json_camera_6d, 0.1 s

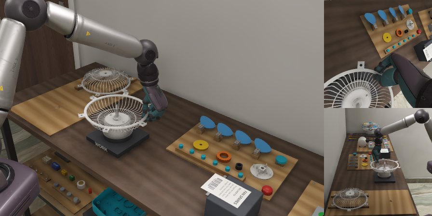R -53 27 1184, -49 70 52, 85 52 10, 0, tips 16 40 124, 24 50 125, 6 51 125, -10 43 56, -22 42 51. Base. Camera 751, 3 -86 -52
{"arm": {"position": [-0.053, 0.027, 1.184], "rotation": [0.197, -0.494, 0.847, 0.849, 0.518, 0.105], "gripper": 0.000, "thumb": [0.016, 0.040, 0.124], "index": [0.024, 0.050, 0.125], "middle": [0.006, 0.051, 0.125], "ring": [-0.010, 0.043, 0.056], "little": [-0.022, 0.042, 0.051]}, "base": [0.000, 0.000, 0.000]}

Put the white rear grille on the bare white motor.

{"arm": {"position": [-0.054, 0.027, 1.183], "rotation": [0.197, -0.494, 0.847, 0.848, 0.519, 0.106], "gripper": 0.000, "thumb": [0.016, 0.037, 0.124], "index": [0.024, 0.053, 0.125], "middle": [0.006, 0.054, 0.125], "ring": [-0.010, 0.043, 0.056], "little": [-0.022, 0.042, 0.051]}, "base": [0.000, 0.000, 0.000]}
